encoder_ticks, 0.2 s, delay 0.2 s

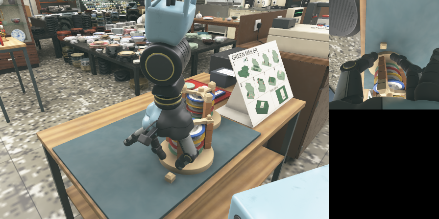R joints -34 33 -7 136 -26 8 19, 482 177 93, 12 -8 -99, 83 56 5, 32, tips 0 -29 176, 30 125 157, 0 27 178, -30 123 158. Torso joints 535. Camera 54 342 480, 83 -29 -47, -33 -94 0
1666,2423,1967,3598,1757,2139,2263,32,0,-29,176,30,125,157,0,27,178,-30,123,158,535

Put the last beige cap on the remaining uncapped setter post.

1643,2454,1943,3597,1761,2106,2272,33,0,-29,176,30,125,157,0,27,178,-30,125,157,535
